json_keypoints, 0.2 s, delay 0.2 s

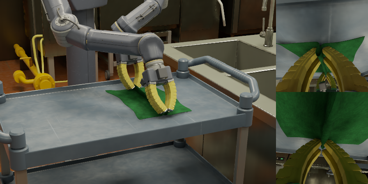R 827 -430 853, 48 -25 -84, 45 89 -1, 2. L 594 -311 851, 37 -21 -90, 45 89 -2, 3. Camera 1636 -1638 1466, -57 74 -35, 79 61 1
{"right": {"points": [769.3, -399.7, 953.5, 822.2, -439.5, 852.8, 832.1, -420.1, 852.6]}, "left": {"points": [548.8, -285.6, 958.9, 598.9, -300.8, 850.3, 588.4, -321.4, 850.8]}}

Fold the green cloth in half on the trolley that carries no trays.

{"right": {"points": [771.6, -397.8, 1004.8, 825.6, -441.7, 906.3, 835.3, -419.5, 904.8]}, "left": {"points": [547.9, -279.7, 1004.8, 595.9, -314.9, 899.8, 585.5, -337.8, 905.9]}}
